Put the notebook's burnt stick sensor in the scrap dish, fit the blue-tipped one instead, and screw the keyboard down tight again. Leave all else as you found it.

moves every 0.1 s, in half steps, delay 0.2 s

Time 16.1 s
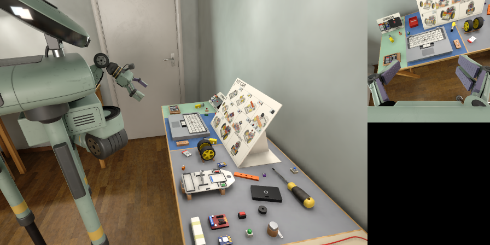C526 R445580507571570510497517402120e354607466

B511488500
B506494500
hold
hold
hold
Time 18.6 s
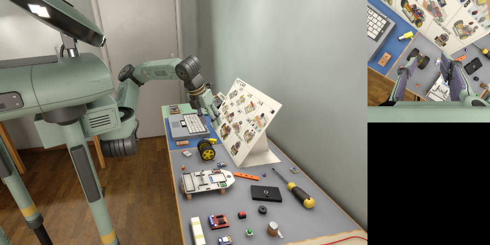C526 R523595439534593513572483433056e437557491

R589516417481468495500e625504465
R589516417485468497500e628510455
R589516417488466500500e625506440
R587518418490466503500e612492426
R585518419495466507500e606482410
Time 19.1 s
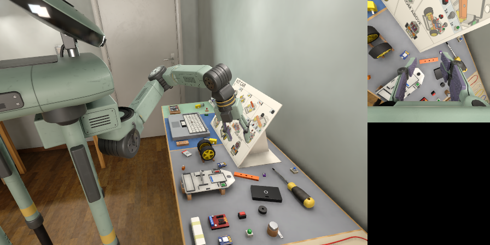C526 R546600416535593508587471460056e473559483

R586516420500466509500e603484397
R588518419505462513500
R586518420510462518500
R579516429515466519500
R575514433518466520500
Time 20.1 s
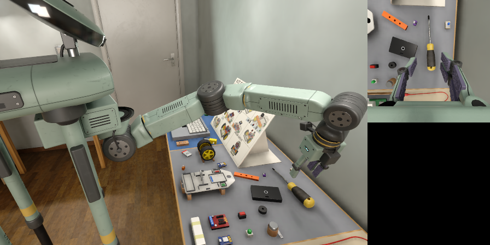C526 R587609377497594533598497518056e521562415

R502542517
R501516511500500500500
R501502502
hold
hold
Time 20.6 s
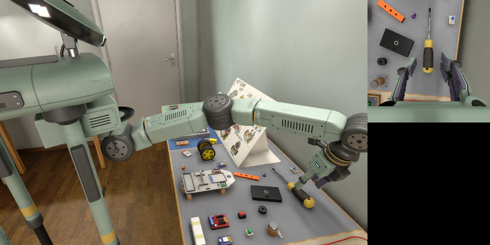C526 R590619376491593536597500525056e523569407

hold
hold
R501498502
hold
hold
hold
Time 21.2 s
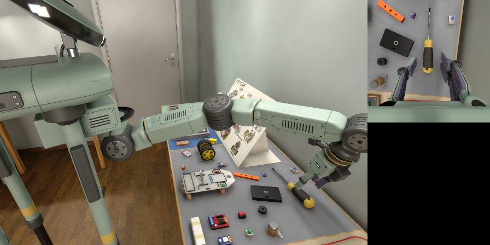C526 R590619376491593536597500524056e523569407

R497534504
R494564510500502500500
R493572513
R497554511500502500500
R498536505
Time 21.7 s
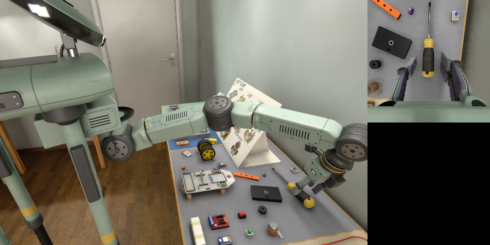C526 R589628378491593537597500524056e524572410

R499522503
R500512500
R500512500499500503465
R500512500499500503500
hold
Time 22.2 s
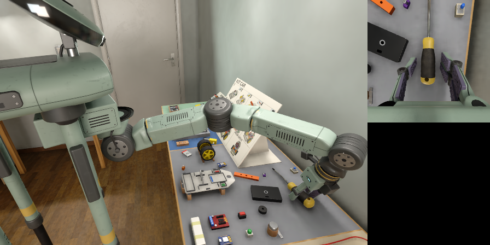C526 R589634379492593537597499523056e525575414

hold
R493512499
hold
hold
hold
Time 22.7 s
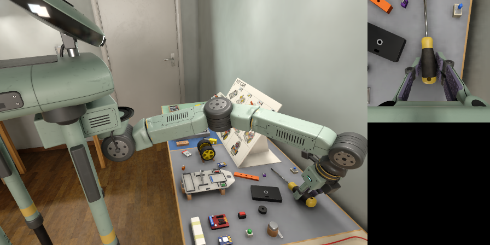C526 R590633379494593536597497523033e525574414

hold
hold
R490478490
R483446482501502506500
R459428484501504502500
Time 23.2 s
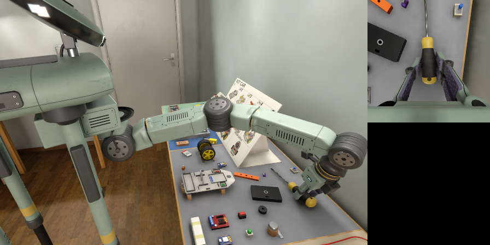C526 R590633379493593536597498523032e524574414

R429432487500508500500
R408442494500510500500
R399448499501512502500
R396454507501512502500
R393460518499512503500
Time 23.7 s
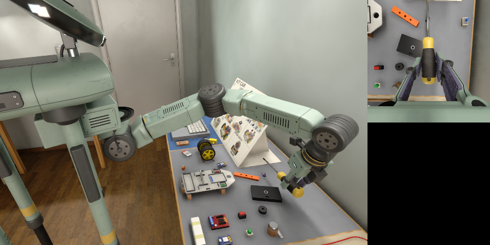C526 R573617375495593537599499517031e521564421

R398468534499512503500
R397474545502514504500
R401480557502516504500
R402484566499516503500
R410486573497516504500
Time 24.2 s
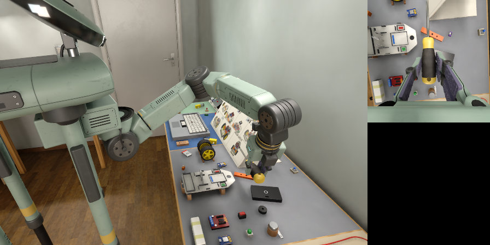C526 R546608383500593538600499503031e510553440

R416488580499518503500
R423492588497518504500
R429494594496518502500e414526600
R433496598495520503500e407544601
R435496602495522503500e383534594
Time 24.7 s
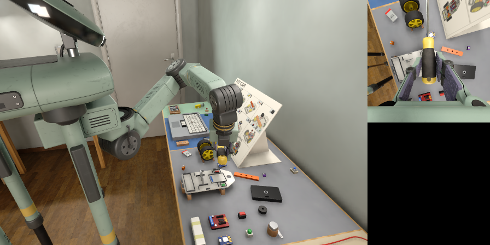C526 R524605404505594535599500487031e491549464

R433496598494526506500e362528585
R427496595490530508500e341528572
R426498589489534509500e327530554
R421498585486538508500e306528534
R413496582483542511500e293524509
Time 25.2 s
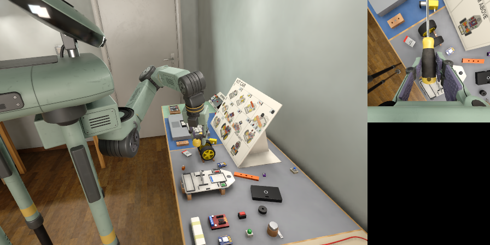C526 R506604429509596525593501463031e458559488

R410496577483544514500e306524484
R407496572481548520500e321522466
R403496565480552522500e350508448
R395494558480556529500e377488438
R390492549478558535500e407470435
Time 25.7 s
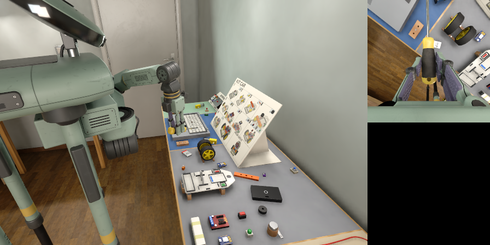C526 R482603450504600505571501429031e408566489

R398490543478558539500e437450439
R412488535483552539500e468444451
R433492528488544536500e494458476
R463502520494530526500e512478498
R494522515497518515500e524492514
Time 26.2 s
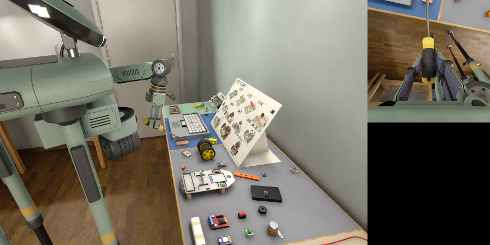C526 R456601461472596492527500404031e385559474

R516536509499508507500
R523534505
R521522505
R524498507502500492500
R534480511502500483500
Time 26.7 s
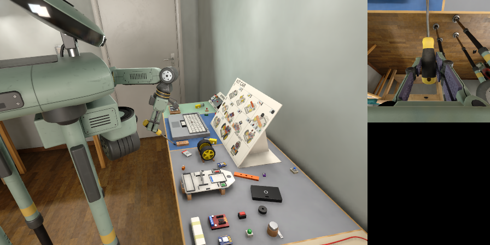C526 R456608464461592494516500401031e390557477

R549472514503502476500
R559472516504500470500
R566478516506500469500
R565486514504500470500
R565492514504502470500
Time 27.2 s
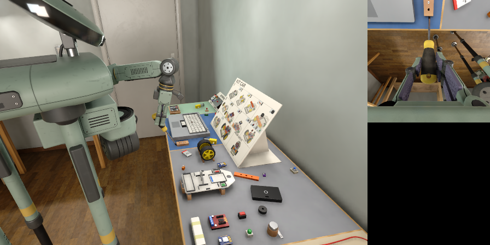C526 R466601467475597497516501401032e393557478

R561498515505500472500
R550504511505498477500
R539508508505500481500
R525508504502500487500
hold
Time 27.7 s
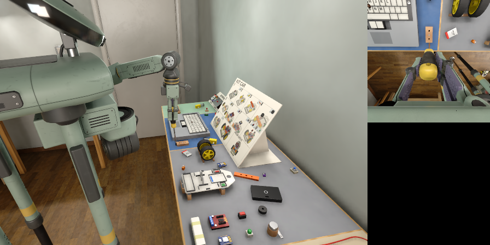C526 R480597470496600499516500401032e396559481

hold
hold
R496492500
R494476501
R496450509
R505438525
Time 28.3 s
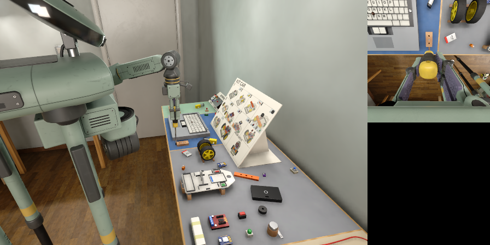C526 R482596470499600500516500401031e396559482

R520460557
R530490588
R535506602
R534506598
R522506561
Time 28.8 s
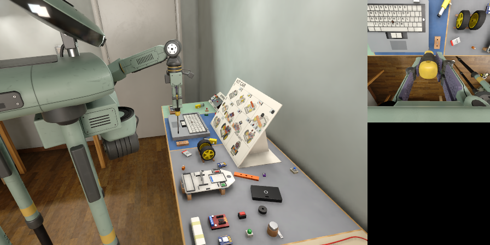C526 R486587485499600499516499401031e401557483

hold
R501500502
R498498501502500499500
R503500501500508500500
R516496496500546500500e517502506
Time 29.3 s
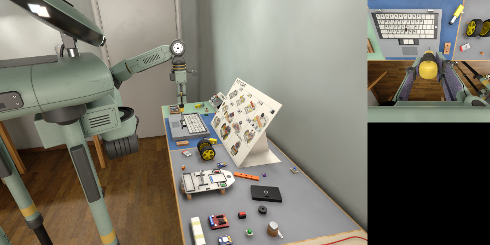C526 R490588495500600500516500401031e406558486

R529490491500584500500e529494507
R535488490500604500500e535496510
R536492491500610500500e534494508
R536498491500608500500e535500510
R535500490500608500500e532498508
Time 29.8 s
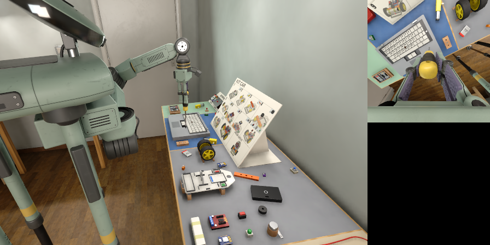C526 R496586493500600500455500411031e411558487

R534500491500612500500e533502509
R530500493500610500500e528498505
R528502493500612500500e527506508
R522504495500608500500e521502505
R518506495500612500500e517508506
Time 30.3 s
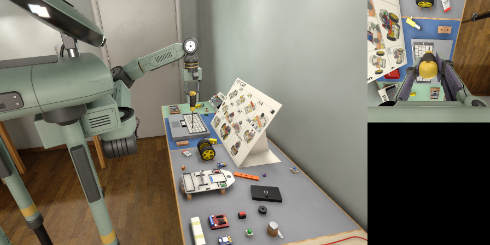C526 R505586491500600500400500490031e420558490

R513508495500610500500e511502503
R514508497500610500500e512506505
R512508498500604500500e510500501
R508506498500566500500e504498500
Re501496497
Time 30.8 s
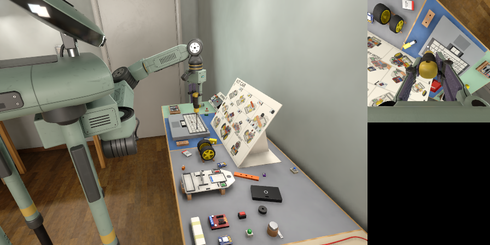C526 R509588490500600500439500579031e425559491

R500498500
R498498501500500500500
hold
R500502500
R502508499
R501514497
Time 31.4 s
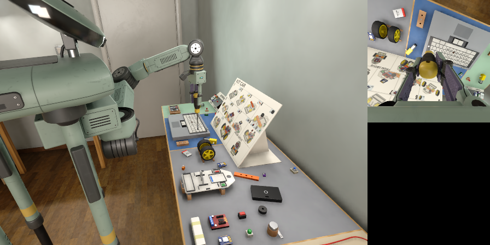C526 R510588490500600500455500590031e425559491

R501514497
R500510500
R500510500
R500510500
R500506500
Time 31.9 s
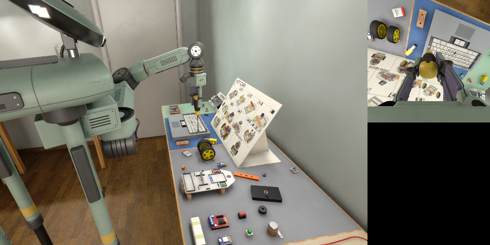C526 R510591490500600500455500589031e425560491

hold
hold
R501504502500464500500
R504504503500426500500
R504504503500400500500e492460482
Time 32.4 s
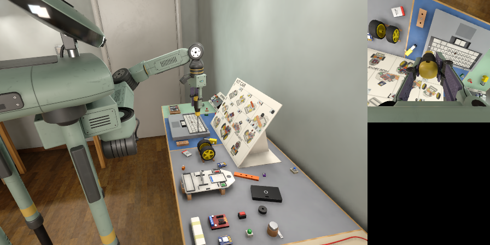C526 R510592490500600500453500588031e424561491

R504504503500390500500
R504504503500384500500e495474487
R505504504500382500500e500484491
R505504504500382500500e504498500
R502504504500384500500e503508505
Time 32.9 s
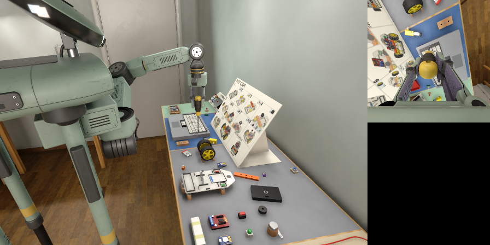C526 R511592490500600500401500513031e423553488

R502502504502384499500e501502502
R500502504502386499500e499504503
R500502504502384499500e499498498
R500502504502386499500e498502501
R497502504502384499500e495494496
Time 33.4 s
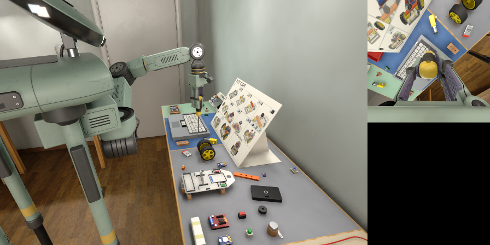C526 R511593491500600500440500420031e424553488

R497502504502386499500e496496497
R497502504502384499500e496498497
R497502504500386500500e497498499
R496502502502384499500e496506502
R496502500502384499500e496502500
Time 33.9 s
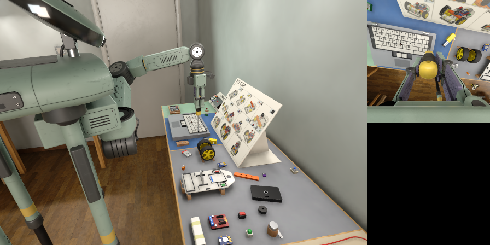C526 R511593492500600499541500409031e423552487

R497502499502386499500e496502500
R497502499500386500500e498502501
R499502498501384502500e498496496
R499502498503384501500e497500499
R499502498503386501500e496496497
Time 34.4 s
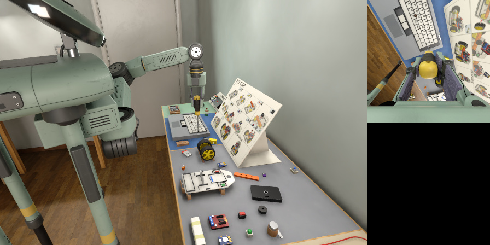C526 R510592492500600499600500492031e422553488

R499502498502390499500e498500501
R499502498502406499500e497498499
R502502499503430501500e503510505
R502502499501462502500
R501502502500486500500
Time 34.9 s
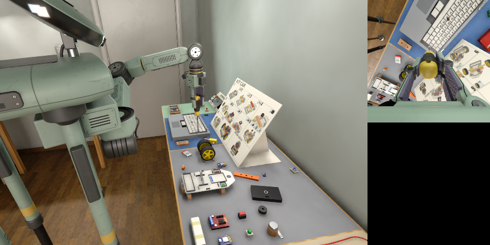C526 R509592491500600500564500577031e421553487

hold
hold
R500494500
R500488500503510501500
R501488502502550499500e509518511
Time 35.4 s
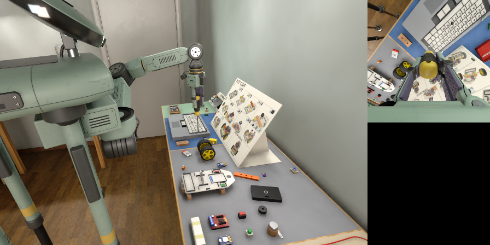C526 R509592491500600499555501584031e422554488

R501494502500594500500e514540522
R502500504500616500500
R502500504500618500500e508516507
R502500504501618502500e502498499
R501498502501620502500e504498500
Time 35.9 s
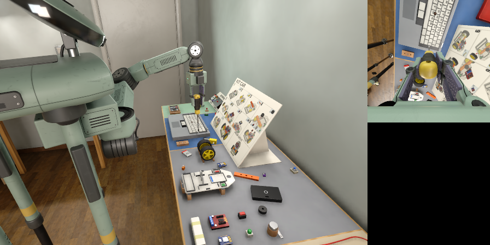C526 R510591491500600500595500530031e424560491

R504500503500622500500e502496499
R504500503500620500500e504504503
R503500501500622500500e503500501
R504500498500620500500e505504502
R504500498500620500500e502498499
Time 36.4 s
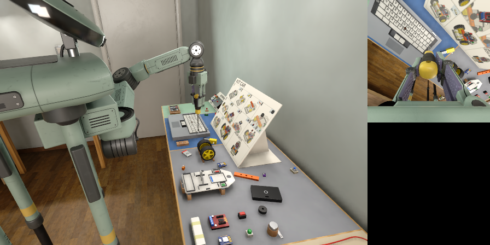C526 R510591492500600500569500428031e425560491

R504500498500622500500e504498500
R503498496500620500500e502496499
R503500496498620501500e504504503
R501500497500620500500e503502501
R500500496500622500500e499496498
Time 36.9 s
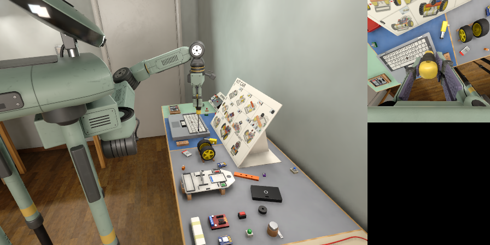C526 R511591491500600500467500406031e426560491

R500498496500620500500e500500500
R498498496500620500500e499496498
R498500496500622500500e500502500
R496500497500620500500e499496498
R496500497500622500500e497498499
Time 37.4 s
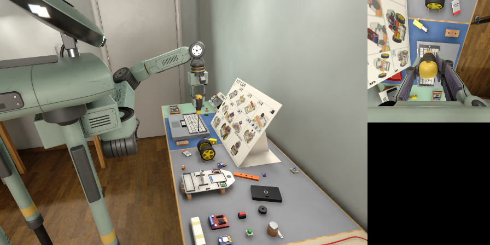C526 R511591490500600500401500488031e426560491

R497500499501612502500e497498499
R497508499500572500500
R500514500500522500500
R501512502500468500500
R503504501500426500500e492468486
